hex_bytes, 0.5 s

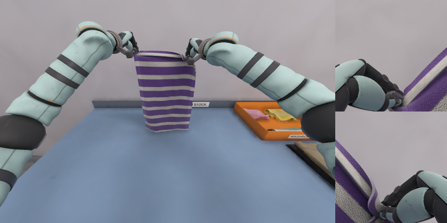R 92 58 556, -20 63 75, -17 -78 60, 0, tips 12 33 105, 18 43 106, 2 42 106. L -139 37 554, 20 62 76, -15 79 -60, 0, tips 12 -36 105, 19 -41 105, 3 -41 106. Base. Head 0 20. Camera 1316, 0 54 84, 100 0 0

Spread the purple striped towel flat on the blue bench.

86D5B17F185E809807FFF800800800800800800800800800866A537F179E8057FEFFF800800800800800800800800800800800800800800
